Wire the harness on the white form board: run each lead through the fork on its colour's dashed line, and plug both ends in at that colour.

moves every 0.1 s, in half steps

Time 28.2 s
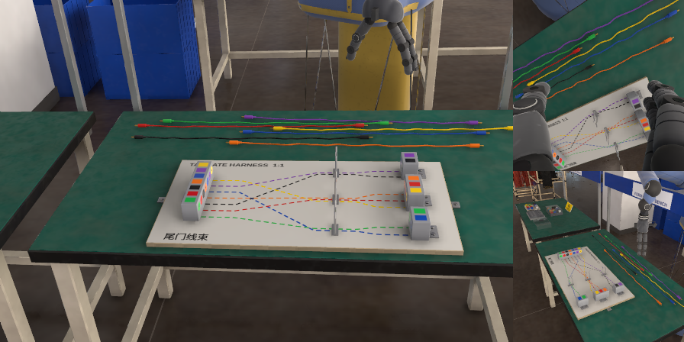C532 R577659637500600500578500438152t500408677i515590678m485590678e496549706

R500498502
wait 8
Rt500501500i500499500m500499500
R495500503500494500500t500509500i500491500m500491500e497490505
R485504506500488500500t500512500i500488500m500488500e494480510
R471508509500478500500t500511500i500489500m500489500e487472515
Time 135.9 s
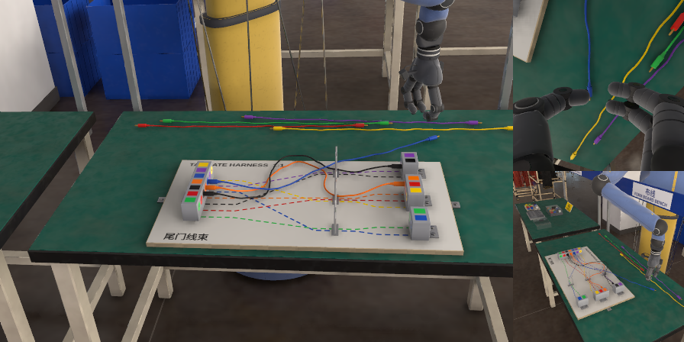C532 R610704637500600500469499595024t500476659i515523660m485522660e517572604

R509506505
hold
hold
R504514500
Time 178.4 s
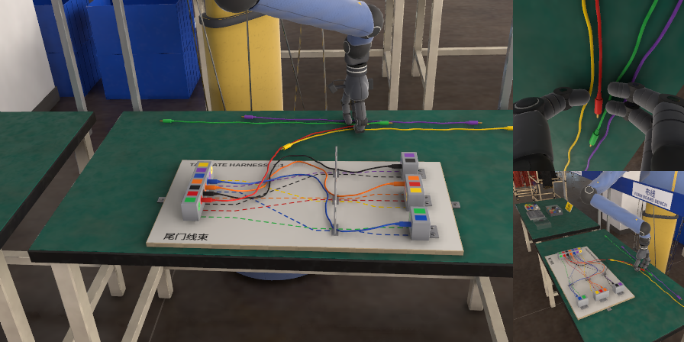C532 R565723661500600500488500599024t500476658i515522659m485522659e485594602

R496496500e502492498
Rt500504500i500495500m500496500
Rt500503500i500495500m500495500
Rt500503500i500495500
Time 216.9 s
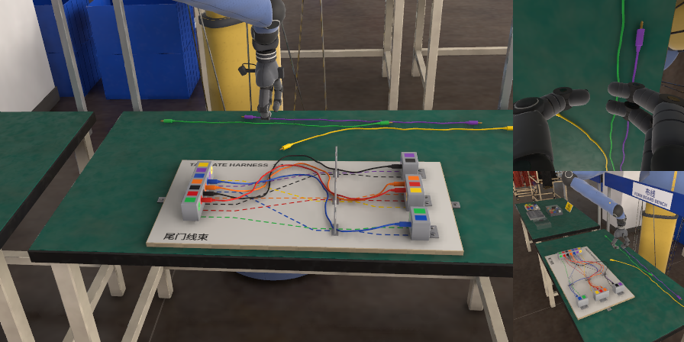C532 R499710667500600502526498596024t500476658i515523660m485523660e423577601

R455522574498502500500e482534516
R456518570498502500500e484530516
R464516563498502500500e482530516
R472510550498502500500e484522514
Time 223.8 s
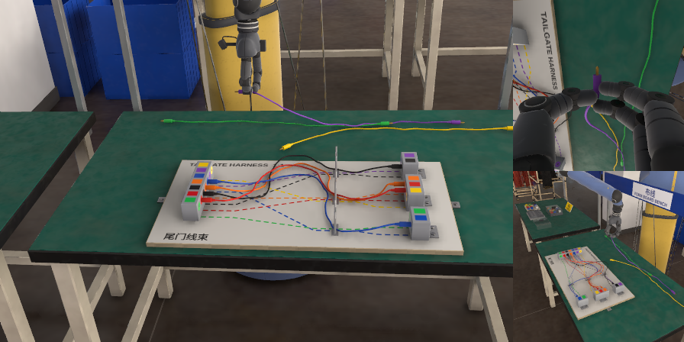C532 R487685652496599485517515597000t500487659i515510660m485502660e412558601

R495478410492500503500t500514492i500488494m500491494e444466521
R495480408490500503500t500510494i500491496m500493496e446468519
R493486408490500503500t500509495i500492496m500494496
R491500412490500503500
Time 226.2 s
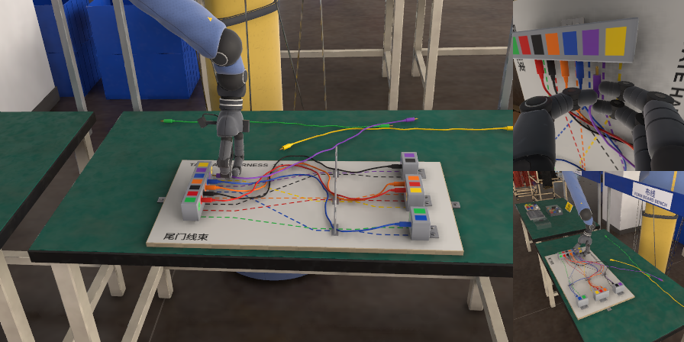C532 R471714584490593465518536592000t500487659i515509660m485502659e396559608

R487496506500502500500t500521485m500485490
R484496504
R482498504
R486498504
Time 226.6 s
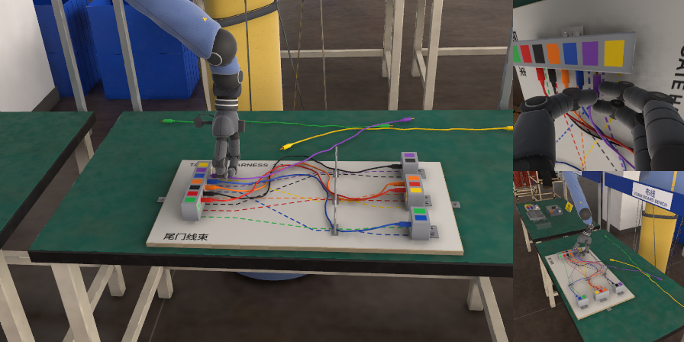C532 R468714584490593465518536591000t500487659i515509660m485502659e393558610

R490496503
hold
hold
R486498504
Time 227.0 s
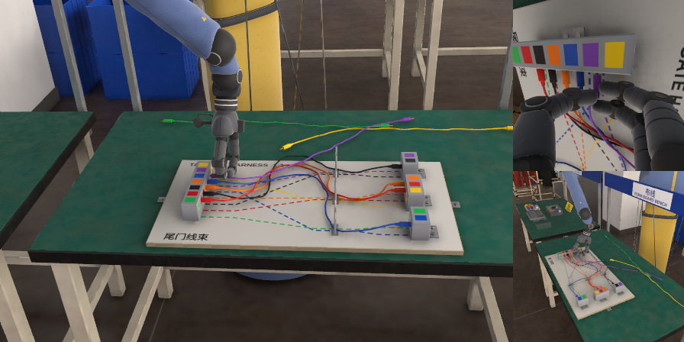C532 R468714584490593465518536591000t500487659i515510660m485502659e393558610

R478500505
R470502506
R467504506
R468506506
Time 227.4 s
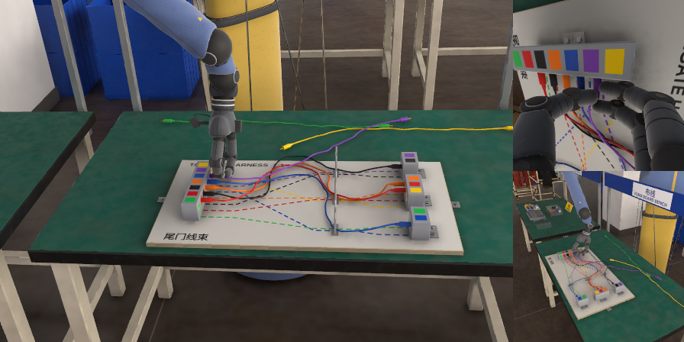C532 R466714584491593465518536591000t500487659i515510660m485502659e391557611

hold
hold
R474504505
R486502504
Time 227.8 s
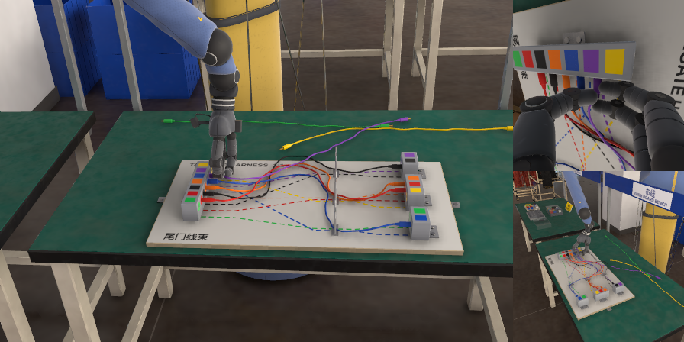C532 R466714584490593465518536591000t500487659i515510660m485502659e391557611

R499500504
R500498504
hold
hold
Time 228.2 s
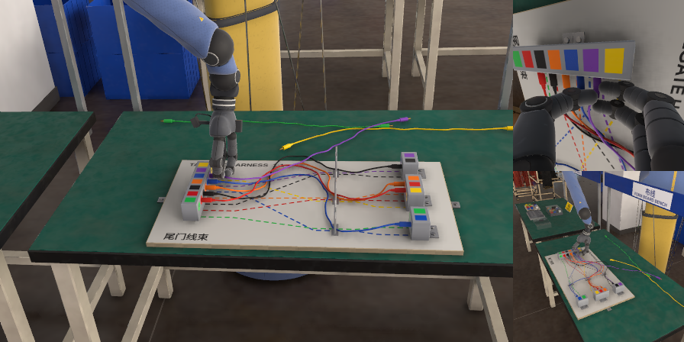C532 R466714584490593465518536591000t500487659i515510660m485502659e392558611

R497498504
Rt500516489i500487492m500491493
Rt500503495i500500497m500506498
Rt500491500i500511499m500518500
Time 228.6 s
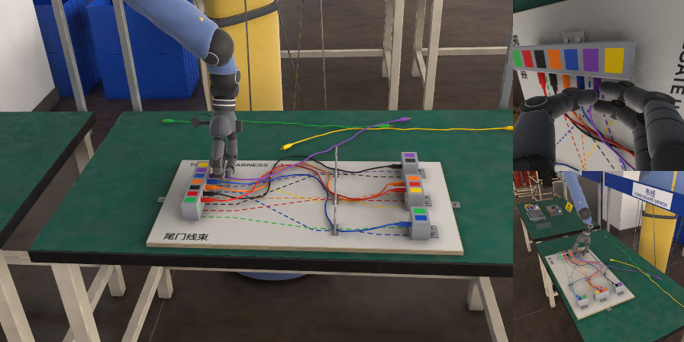C532 R466714584490593465518536591000t500487659i515511660m485505659e392558611

Rt500488501i500513500m500520501
R500496504t500487502i500514501m500519502
R503488506t500493500i500507501m500509501
R503476510t500498499i500502500m500503500
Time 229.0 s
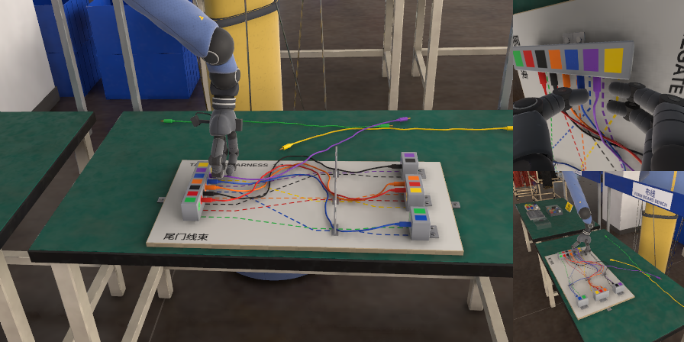C532 R466712585490593465518536591027t500474659i515524660m485524660e392558611

R502462514504500500500t500501499i500499500m500499500
R502450514510498497500
R501436506518496496500t500501500
R500430502526496495500
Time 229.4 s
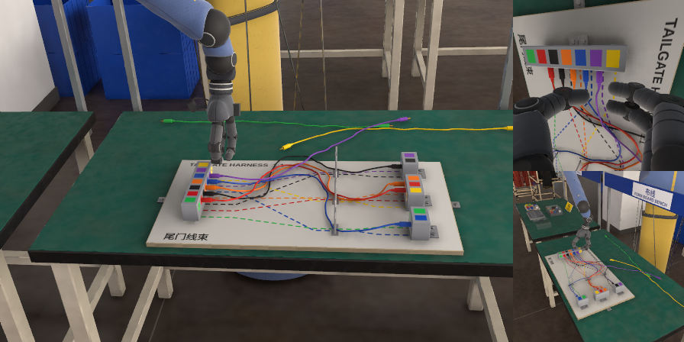C532 R467701587493596474517527595025t500476659i515523660m485523660e385553614

R500440498526496495500e472468516
R500456498520496496500e483476510
R502476500
R502490502
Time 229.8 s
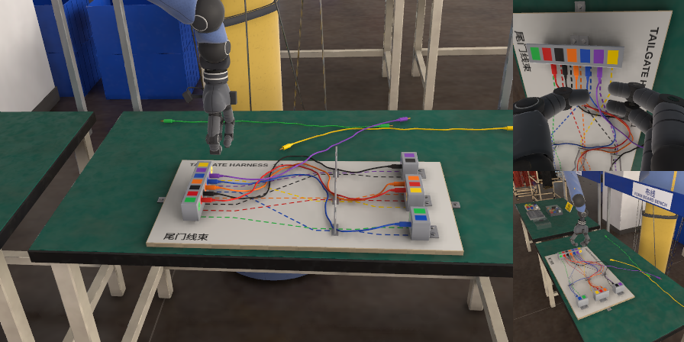C532 R467694586496599485515515598024t500476659i515523660m485523660e381548617

hold
hold
R509490509500498500500
R522482517502496500500
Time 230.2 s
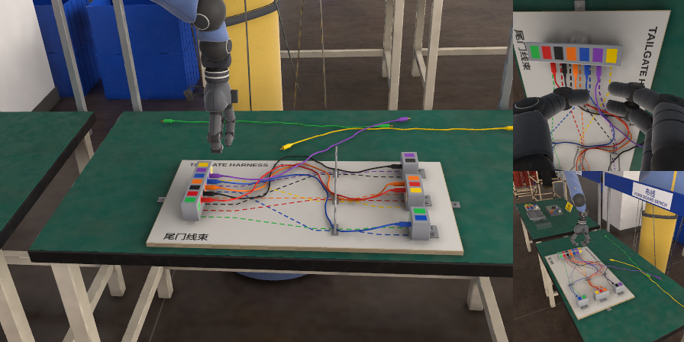C532 R468692587497599485514515598024t500476659i515523660m485523660e381548617

R544476529502496500500
R565476540502494502500
R579484549502492502500
R585492552502490500500e568510461
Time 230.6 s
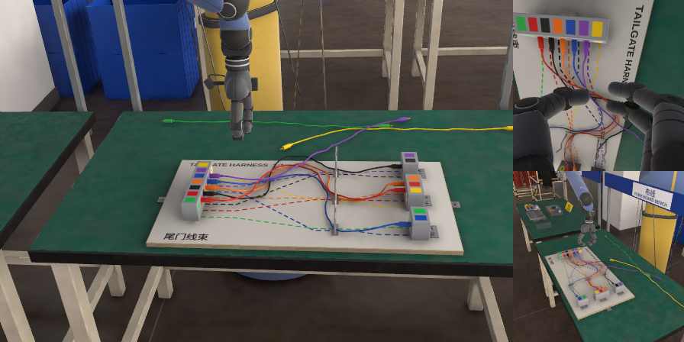C532 R480689594497599487510514599024t500476659i515523660m485523660e390549611

R587496554504490500500e573508459
R585496554504490500500e580514462
R586498556504490500500e580516464
R587498554502492500500e584518465
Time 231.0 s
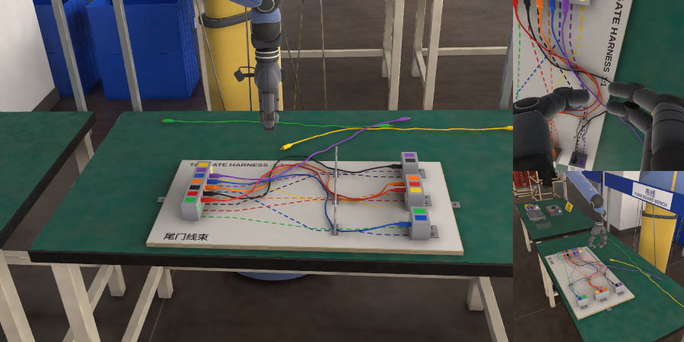C532 R502689607498599489502511599024t500476659i515523660m485523660e408551601

R587500554502492500500e591520468
R585504554504490500500e591518472
R585510554504490500500e594522476
R585516552502490500500e596526480
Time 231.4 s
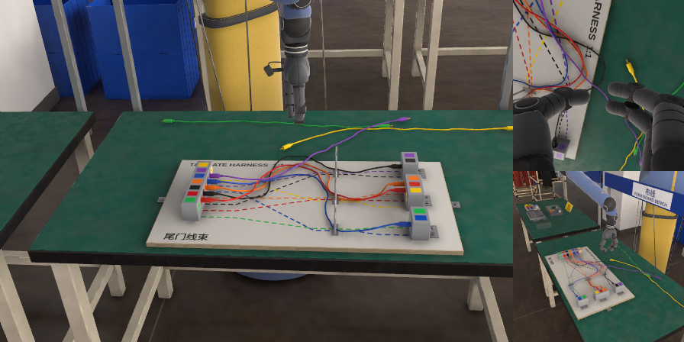C532 R521691618499600491495509599024t500476659i515523660m485523660e429555594

R585518552502490500500e597528484
R585520552504492500500e593528488
R583522552504492500500e594530494
R583522552502490500500e592528496
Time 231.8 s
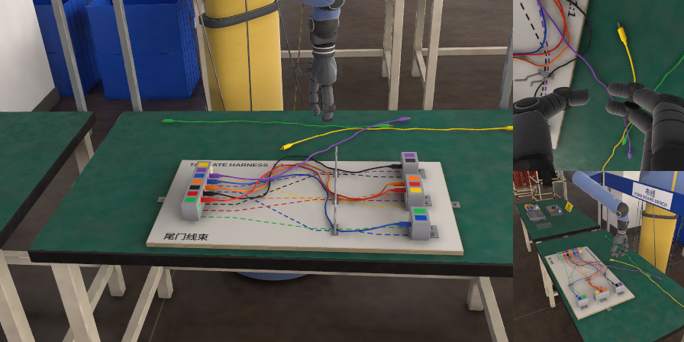C532 R540696629499600493488507599024t500476659i515523660m485523660e453562591

R583520552502490500500
R583520554504490500500
R583522552502490500500
R583522552502490498500e591528515
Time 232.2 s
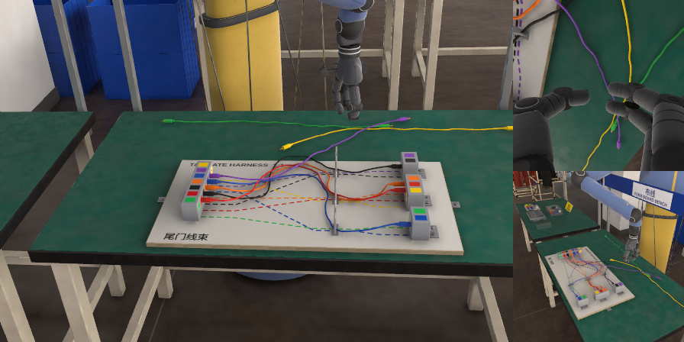C532 R559702640499600495480505598024t500476659i515523660m485523660e475569592

R585520552502490498500
R585520552502492500500
R583522552504492500500
R583522552504490500500e584526528
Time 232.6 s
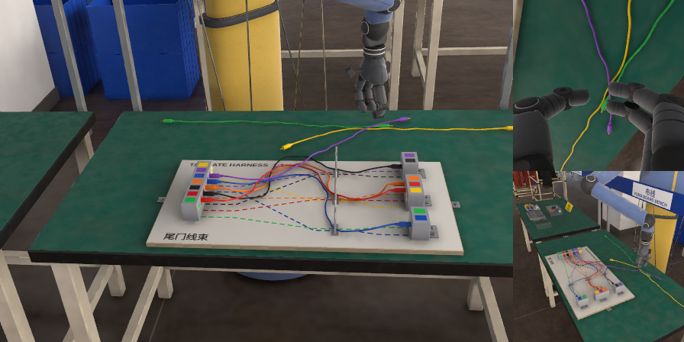C532 R577707651499600498473502596024t500476659i515523660m485523660e496575597

R581522550502490498500e582522530
R579522551502490498500
R570526546502492500500
R559526537502492500500
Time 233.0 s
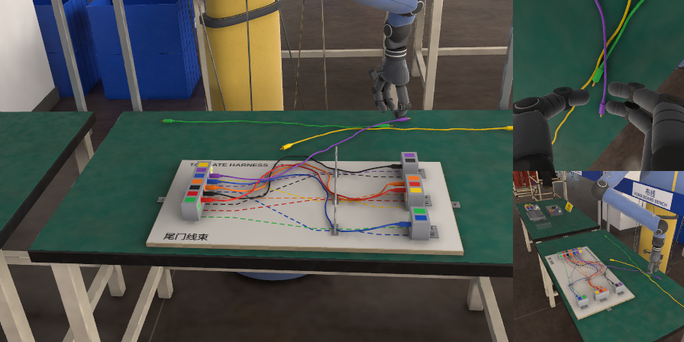C532 R593712660499600499468501595024t500476659i515523660m485523660e514580605

R544518527502494498500
R526512517
R511506509500498498500
hold
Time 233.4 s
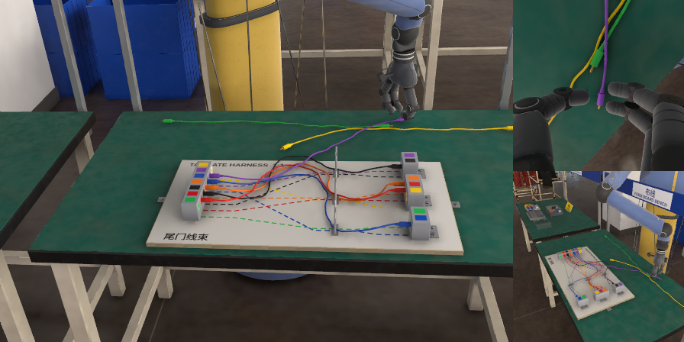C532 R599716664500600500464500593024t500476659i515523660m485523660e520583608

hold
R499510508500508500500
R500522514500514500500
R500524512500512500500
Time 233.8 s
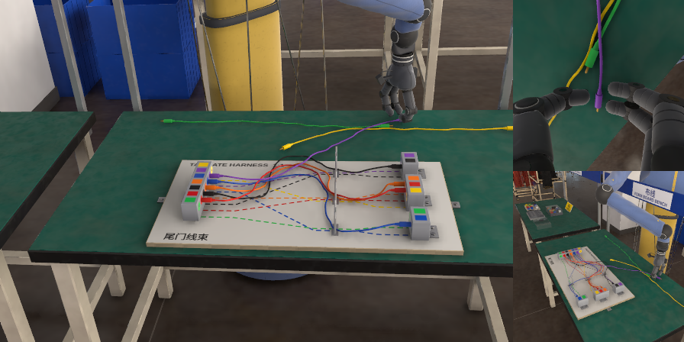C532 R599719665500600500469500595024t500476659i515523660m485523660e520586609

R499520506
R499518504
R500514502
hold
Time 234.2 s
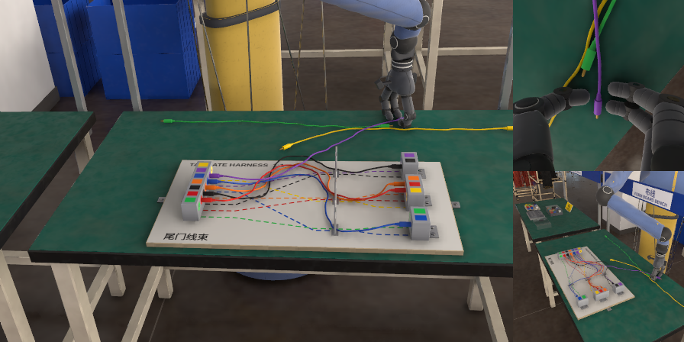C532 R599723666500600500472500596024t500476658i515523660m485523660e519589610

hold
hold
Rt500504500i500495500m500495500
hold
Rt500504500i500495500m500495500
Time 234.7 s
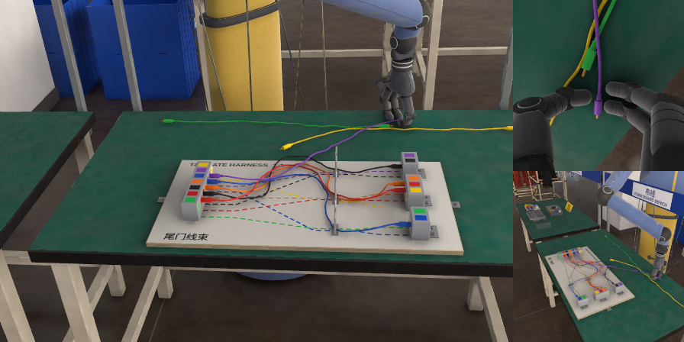C532 R599723666500600500472500596019t500478658i515520660m485520660e519589610

Rt500503500i500495500m500495500
Rt500503500i500495500m500495500
Rt500503500i500495500m500495500
Rt500503500i500495500m500495500
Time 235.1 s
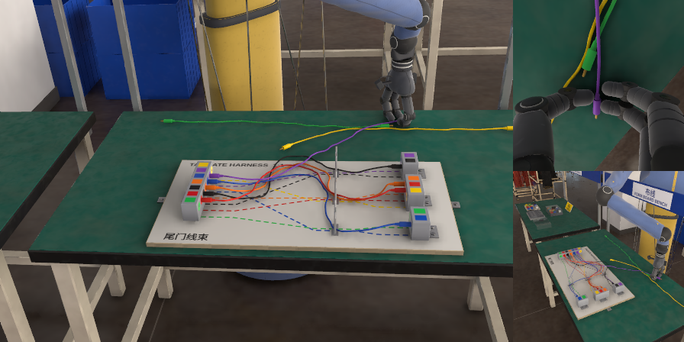C532 R599723666500600500472500596009t500482658i515514660m485514660e519589610

Rt500504500i500495500m500495500
Rt500504500i500495500m500495500
Rt500499500i500495500m500501500
Rt500504498i500497498m500496498
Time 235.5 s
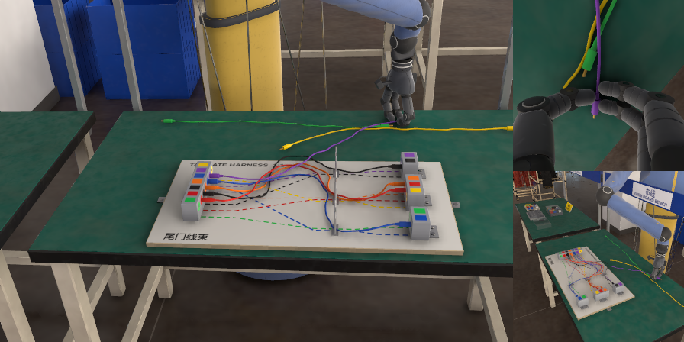C532 R599723666500600500472500596004t500484659i515509660m485512660e519589610

Rt500509495i500494496m500492496
Rt500513493i500492495m500489495
Rt500510494i500493496m500490495
R500496502t500506497i500497498m500493497
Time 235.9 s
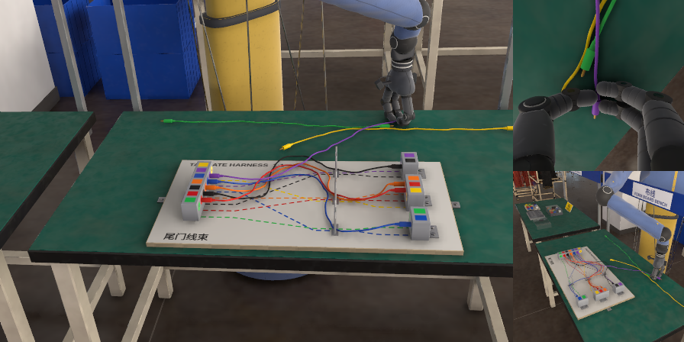C532 R599723666500600500472500596000t500487657i515506658m485511660e519589610

R500492502t500504498i500498499m500494498
R500486502
R500482504e503486496
R500478504m500493497
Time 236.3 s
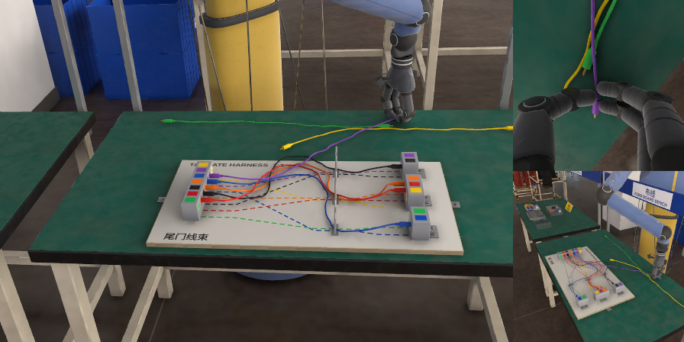C532 R599720666500600500472500596000t500486658i515507659m485511661e520587610

R500474504
R498480502
R500490500
R500496502
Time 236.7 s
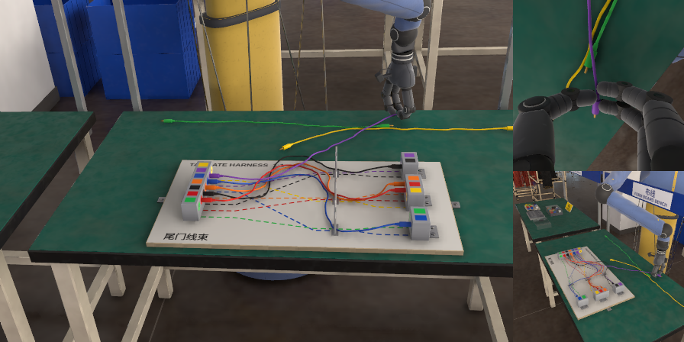C532 R599717666500600500472500596000t500486658i515507659m485511661e519585609

hold
hold
R491492495498502500500t500507496i500496498m500492496
R482482484m500491496
R466464472500506500500t500508496i500495498
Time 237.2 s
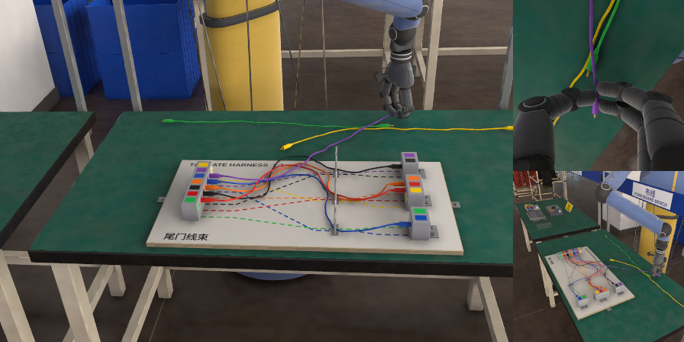C532 R597716664500600499472501596000t500486658i515506659m485511661e517584607

R453448462500508500500
R446436452500508500500t500509495i500495497m500491495
R443428451500508502500t500511494i500493496m500489494e428446459
R443424451500508502500t500512493i500492495m500487493e429442463
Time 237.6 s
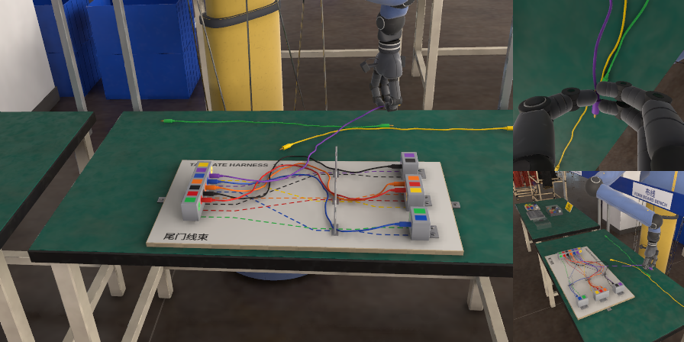C532 R585703654500600500478501598000t500487658i515506659m485511661e503574599

R444424453500508502500t500514492i500491495m500486493e423444465
R443424451500510502500t500515491i500490494m500484492e420448470
R443424449500510502500t500517489i500489493m500483490e420446474
R441426451500508502500e419446478
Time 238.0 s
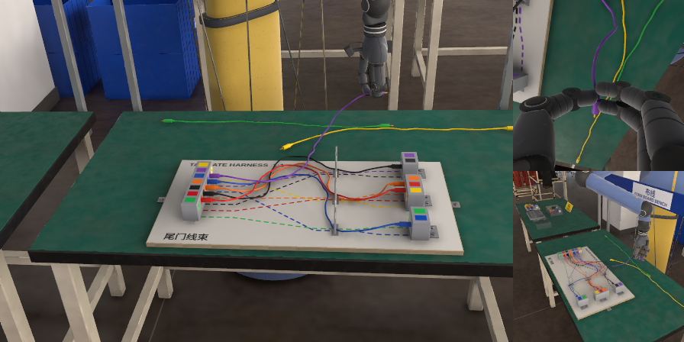C532 R573686642500600500485500599000t500487658i515505659m485511661e486562592

R443426451500508502500i500489493e417450482
R445424450500510502500t500517489e418450486
R443424451500510502500e416452490
R443430451500508502500e417454494
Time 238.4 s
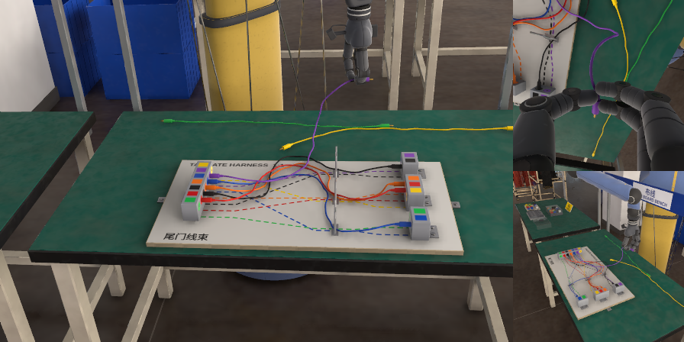C532 R561672632500600500491500600000t500487658i515505659m485511661e467551589

R441440451500508502500e417456498
R437468449500508502500e419446500
R431498450500508500500e422462506
R427524449500508500500e417496510
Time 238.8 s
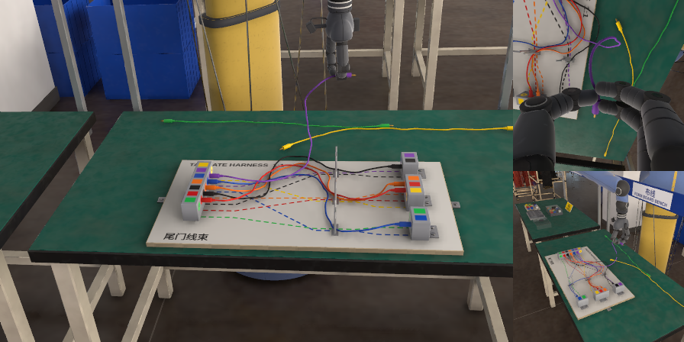C532 R546663619500600500498500600000t500488658i515505659m485511661e449541589

R423540449500510502500
R421548451498510502500
R425544449498508500500
R427544451500508498500
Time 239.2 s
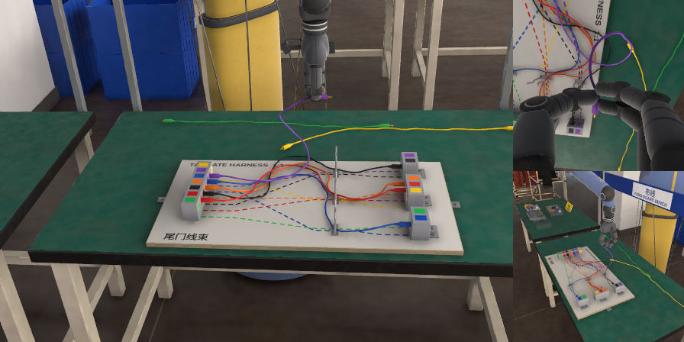C532 R529673607500600500505500600000t500488658i515504658m485511661e431545593

R436546454498508500500
R467548460498506500500
R508548471498504500500
R550548482
